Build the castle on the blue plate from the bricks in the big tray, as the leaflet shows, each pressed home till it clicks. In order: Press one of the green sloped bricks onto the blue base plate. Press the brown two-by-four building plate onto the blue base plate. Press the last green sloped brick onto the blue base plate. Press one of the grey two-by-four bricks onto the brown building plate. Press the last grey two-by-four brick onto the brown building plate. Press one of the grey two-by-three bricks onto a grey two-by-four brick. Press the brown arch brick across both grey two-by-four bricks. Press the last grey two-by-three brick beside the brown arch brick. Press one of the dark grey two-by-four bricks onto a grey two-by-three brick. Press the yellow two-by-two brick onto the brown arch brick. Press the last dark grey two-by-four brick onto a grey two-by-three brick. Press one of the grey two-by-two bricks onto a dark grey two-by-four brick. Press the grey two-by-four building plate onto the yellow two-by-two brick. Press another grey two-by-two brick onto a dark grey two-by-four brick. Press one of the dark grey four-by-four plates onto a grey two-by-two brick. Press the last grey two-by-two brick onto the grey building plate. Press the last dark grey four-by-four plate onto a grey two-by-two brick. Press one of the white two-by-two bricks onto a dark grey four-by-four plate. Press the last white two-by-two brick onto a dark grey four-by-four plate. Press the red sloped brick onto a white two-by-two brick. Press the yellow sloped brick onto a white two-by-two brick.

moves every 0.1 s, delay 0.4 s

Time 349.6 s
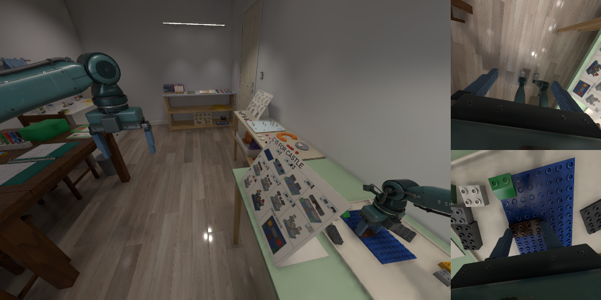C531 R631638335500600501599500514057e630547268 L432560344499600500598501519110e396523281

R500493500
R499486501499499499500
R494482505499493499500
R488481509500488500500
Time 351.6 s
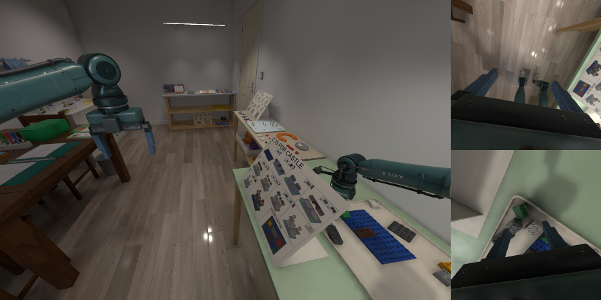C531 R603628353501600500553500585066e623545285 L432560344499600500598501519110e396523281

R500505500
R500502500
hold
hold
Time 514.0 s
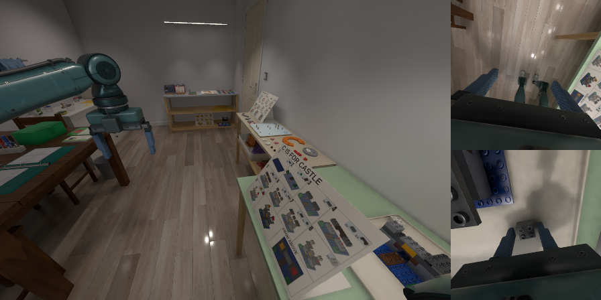C531 R668640280500600501597500523046e633534237 L432560344499600500598501519110e396523281

R500500500500500500460
hold
hold
hold
R500496500
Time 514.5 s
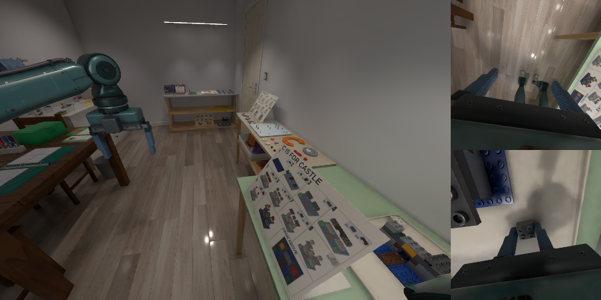C531 R668640280499600501597500524032e633534237 L432560344499600500598501519110e396523281

R500489500
R501479502
R503469506500501500500e497491489
R506464514e498494493
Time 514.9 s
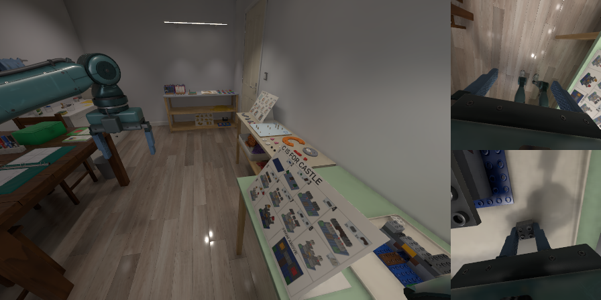C531 R668639280500600501597500524030e633534237 L432560344499600500598501519110e396523281

R511464525500502500500
R514470533500503500500
R513479537
R504484536500502500500
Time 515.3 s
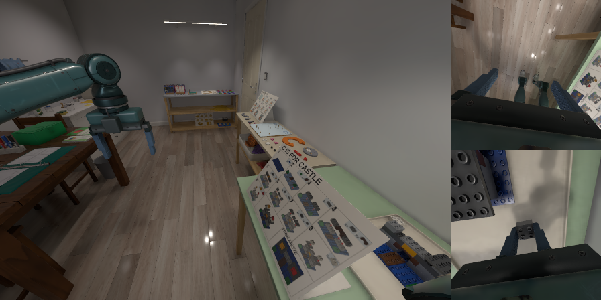C531 R669626284500600501597500523030e631530233 L432560344499600500598501519110e396523281

R487487532500502500500
R471489527500502500500
R461489524500503500500
R457493522500503500500e500500499
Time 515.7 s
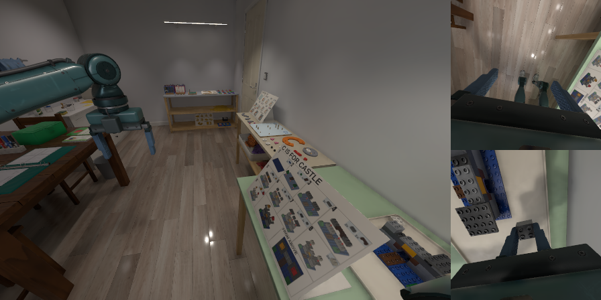C531 R674616297500600501598500520030e632532240 L432561344499600500598501519110e396523281

R458500520500502500500
R466508516500502501500
R479515509
R491517504
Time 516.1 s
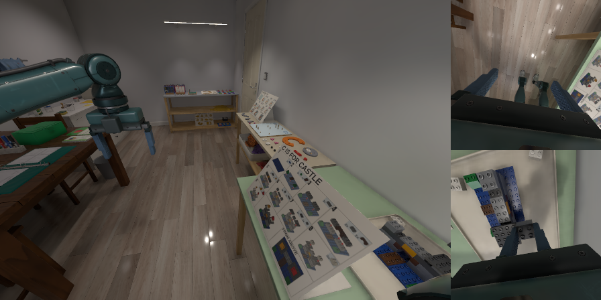C531 R658611310500600500599500516030e633532243 L432561344499600500598501519110e396523281

R497514501
R500508500
R500504500
hold
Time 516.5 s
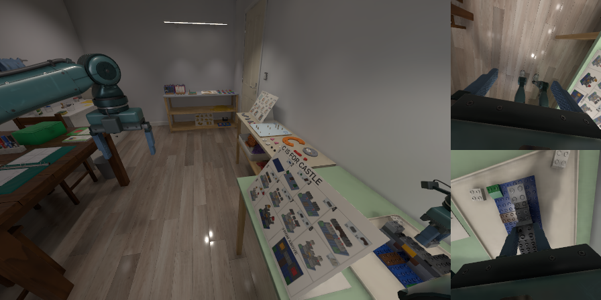C531 R648616315500600500599500514030e633533246 L432561344499600500598501519110e396523281

hold
hold
hold
hold
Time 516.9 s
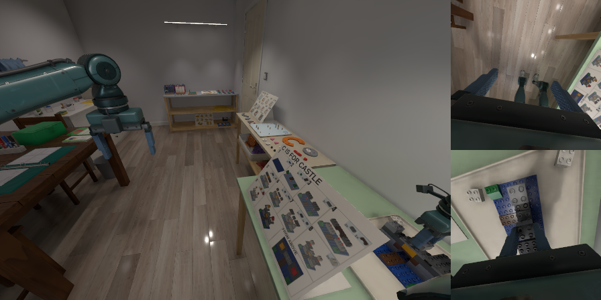C531 R647619315499600500599501514030e633534247 L432561344499600500598501519110e396523281

hold
R501503500
R501506501
R500506501
R500504500
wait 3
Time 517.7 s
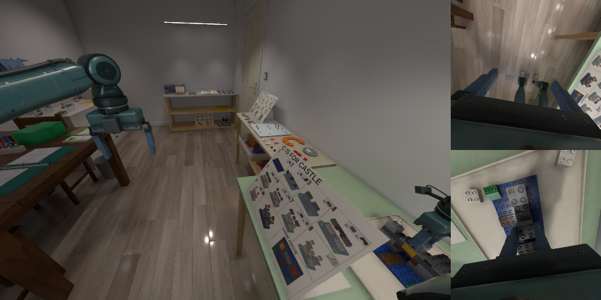C531 R647621315499600500599501514030e633534248 L432561344499600500598501519110e396523281

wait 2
R500504500
R500507500
R500509500
R500510500
R500508500
hold
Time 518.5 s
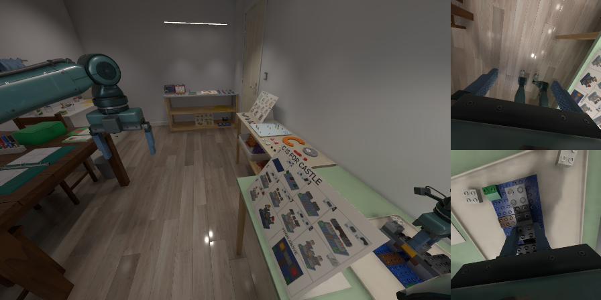C531 R648621315500600500599500514030e633535248 L432561344499600500598501519110e396523281

R500504500
R500501500
R500500500
hold
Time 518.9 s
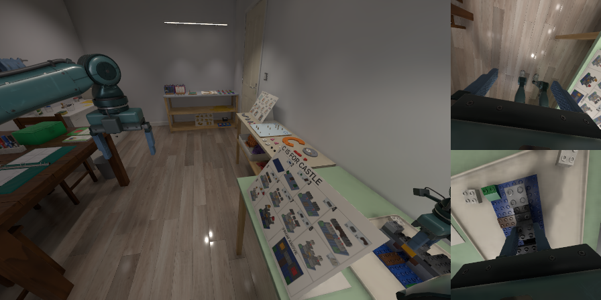C531 R648622315500600500599500514030e634535249 L432561345500600500598500519110e396523281

hold
R500500500500500500540
R500500500500500500540
R500500500500500500540
R500500500500500500534
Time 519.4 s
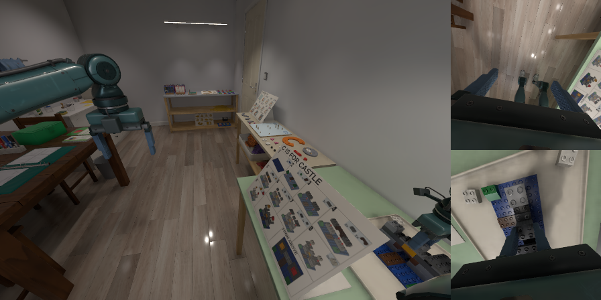C531 R647622315500600500599500514030e633535248 L432561344499600500598501519110e396523281

hold
hold
hold
hold
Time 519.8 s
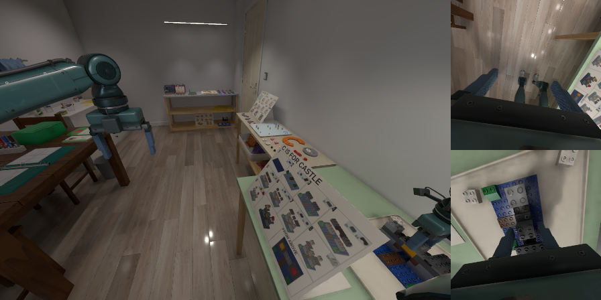C531 R647622315500600500599500514053e633535248 L432561344499600500598501519110e396523281

R500497500
R500492500
R500486500
R500482500
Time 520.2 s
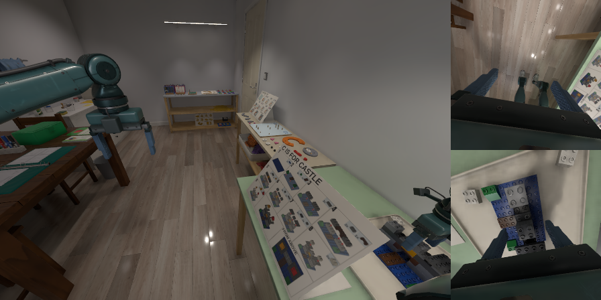C531 R647622315500600501599500514078e633535248 L432561344499600500598501519110e396523281

R500485500
R500493500
hold
hold
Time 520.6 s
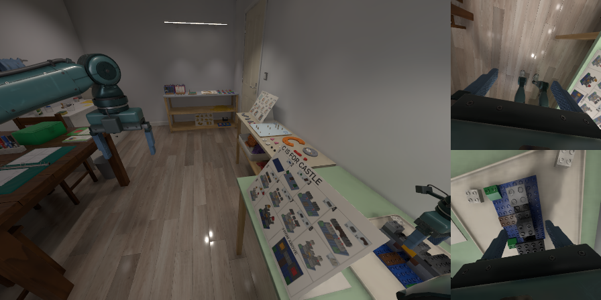C531 R648619315500600501599500514078e633534247 L432561344499600500598501519110e396523281

B497500500
B491500500
B481500500
B471500500
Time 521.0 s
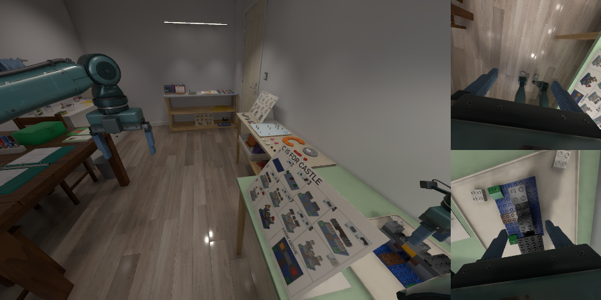C531 R648615315500600500599500514078e633533246 L432561344499600500598501519110e396523281

B462500500
B455500500
B448500500
B443500500
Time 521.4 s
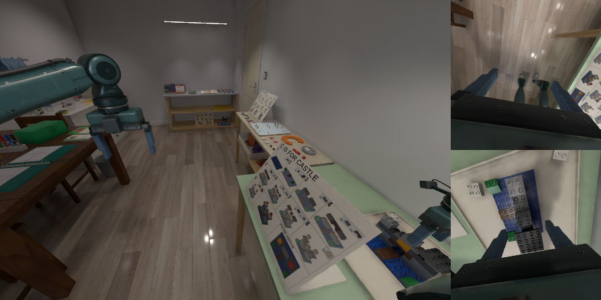C531 R648615315500600500599500514078e633533247 L432561344500600499598501519110e396523282

B438500500
B436500500
B434500500
B433499500
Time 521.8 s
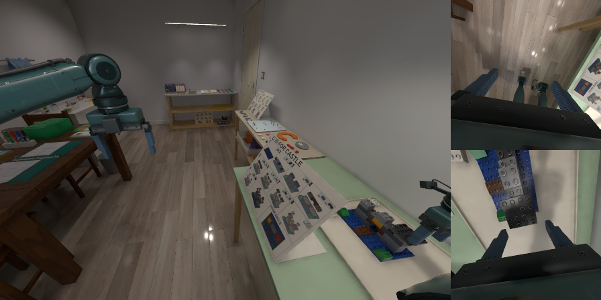C531 R648615315500600500599500514078e632533249 L432561344499600499598501519110e395523284

B434499500
R500500500 B438500500
B442500501
B448500501
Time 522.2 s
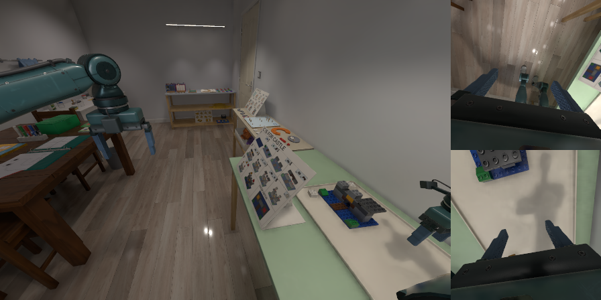C531 R648615315500600500599500514078e632533249 L432561344499600500598501519110e395523284

B455500500
B462500499
B471500500
B480500500
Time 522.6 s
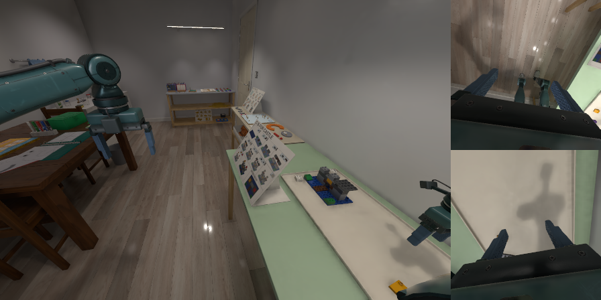C531 R648615315500600501599500514078e632533249 L432561344499600500598501519110e396523284

B490500500
hold
hold
hold
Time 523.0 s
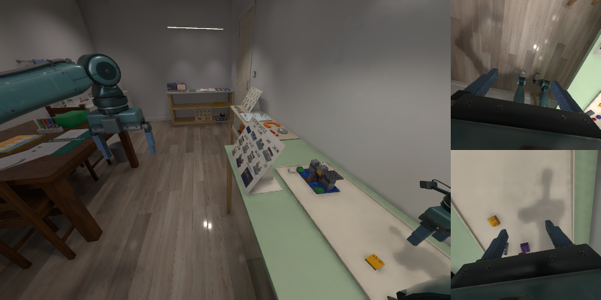C531 R647615315500600501599500514078e633533247 L432560345499600500598501519110e396523282

hold
hold
hold
hold
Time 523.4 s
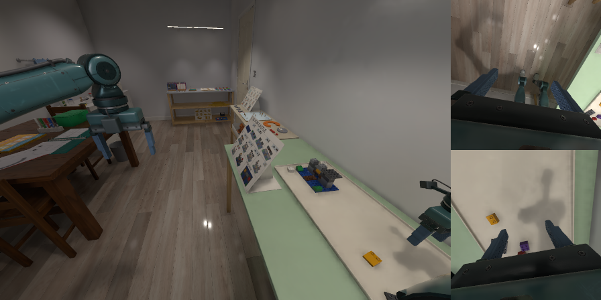C531 R647615315500600500599500514078e633533246 L432561344499600500598501519110e396523281

R499498498500501500500
R496496495500502500500
R487496486499505500500
R477500477500509500500
R471508470500512500500
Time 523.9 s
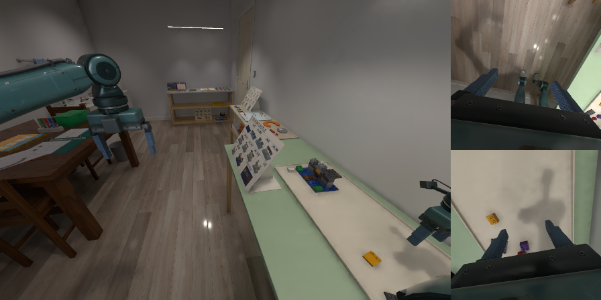C531 R647615315500600500599500513078e633533246 L432561344499600500598501519110e396523281

R468515465500513500500
R467518464500513501500
R467518465500513501500e494489484
R467519466500513501500e495492488
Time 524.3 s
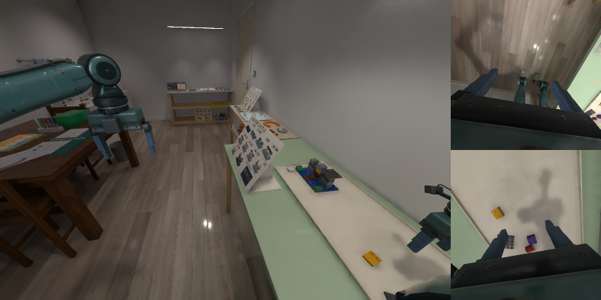C531 R640614307500600500600500503078e632528241 L432561344499600500598501519110e396523281

R470520469500512501500e497493493
R479520477499509500500
R487518486499506500500
R493515493
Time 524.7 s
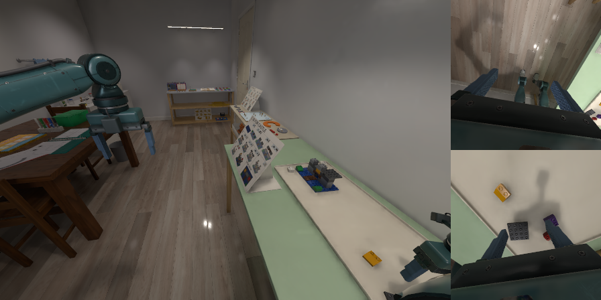C531 R626622291500600500599500483078e629521232 L432561344499600500598501519110e396523281

R498511498
R500506500
hold
R501500500
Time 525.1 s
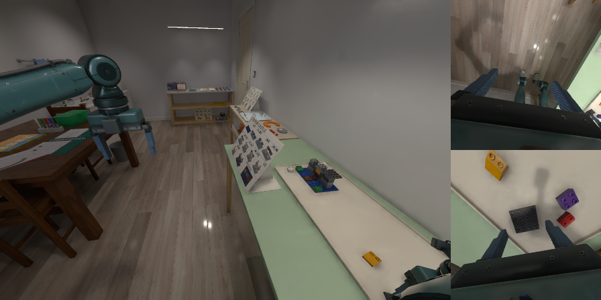C531 R617631282500600500596500471078e629521232 L432561344499600500598501519110e396523281

hold
hold
hold
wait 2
R500500501
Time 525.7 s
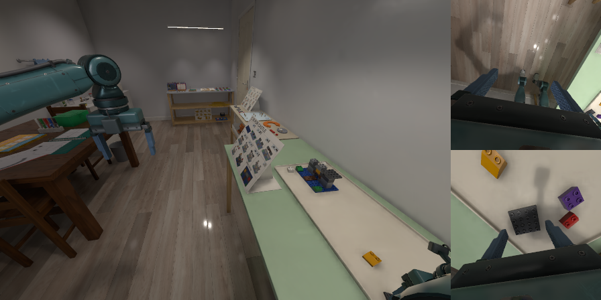C531 R617633282500600500596500471078e630522234 L432561344499600500598501519110e396523281

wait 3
R500507502
R500513504501500500500
R500516502
R500516500
R499511500
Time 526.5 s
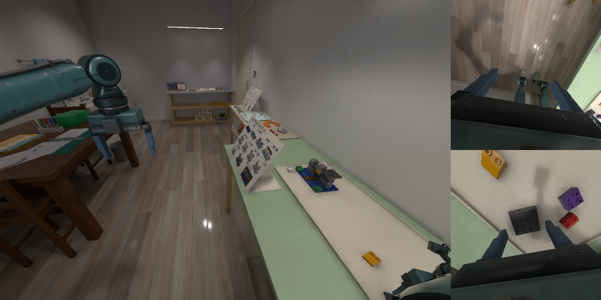C531 R618633283500600500596500471078e630522234 L432561344499600500598501519110e396523281

R500505500
R501502500
hold
hold
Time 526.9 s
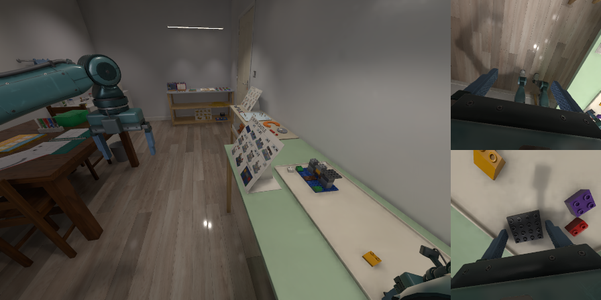C531 R617640283500600500596500471078e631526238 L432561344499600500598501519110e396523281

hold
R499500500500500500460
R500500500500500500460
R500500500500500500460
R500500500500500500460
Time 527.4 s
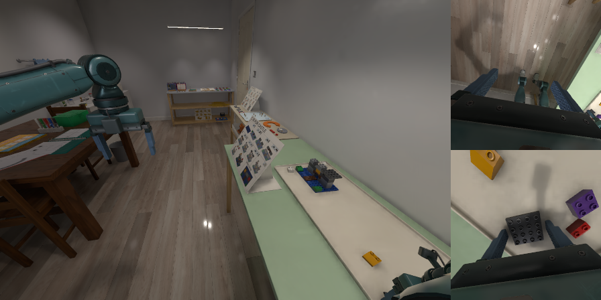C531 R618641283500600500596500471078e631527239 L432561344499600500598501519110e396523281

R500500500500500500490
R500500500500500500490
R500497500500500500490
R500491500
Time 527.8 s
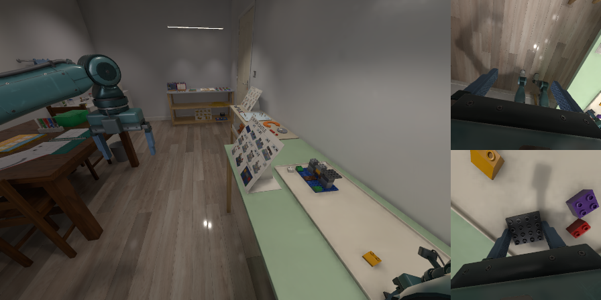C531 R617641283500600500596500471063e631527239 L432561344499600500598501519110e396523281

R500484500
R500479500
R500481500
R500491500e498498491
Re500502496
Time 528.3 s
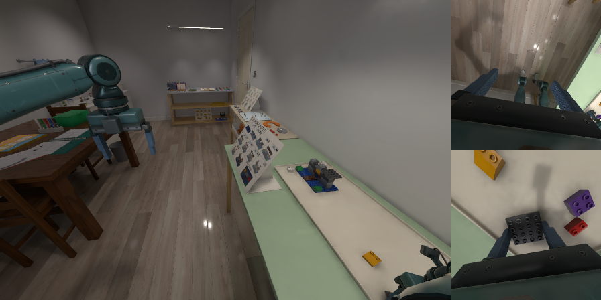C531 R617638283500600501596500471063e631525238 L432561344499600500598501519110e396523281

hold
R500500500
B502500500
B508500500
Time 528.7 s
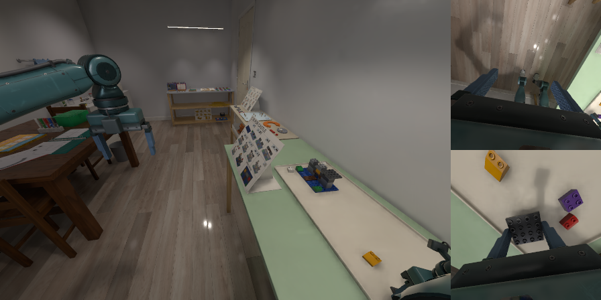C531 R617632283500600501596500471063e630522234 L432561344499600500598501519110e396523281

B515500500
B523500500
B531500500
B539500499
B545499499
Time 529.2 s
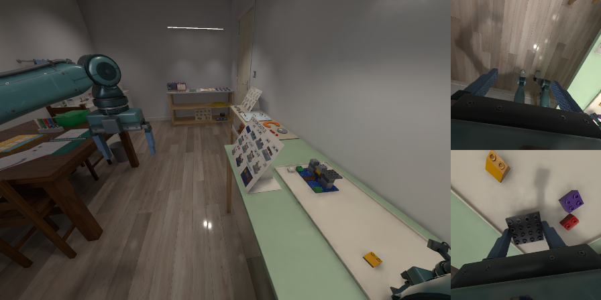C531 R617632284500600501596500471063e629522235 L432561345499600500598501519110e396523282

B550499500
B555500500
B559500499
B563500499
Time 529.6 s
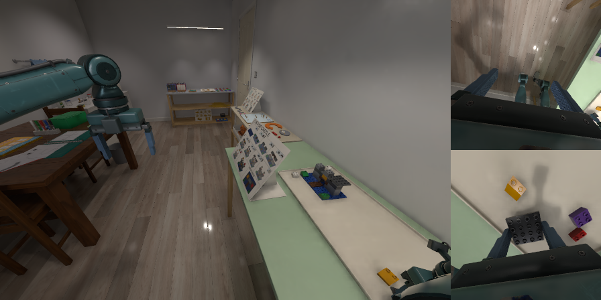C531 R617632284500600501596500471063e629522234 L432561345499600500598501519110e396523281

B567499500
B569499500
B568500499
B568500499
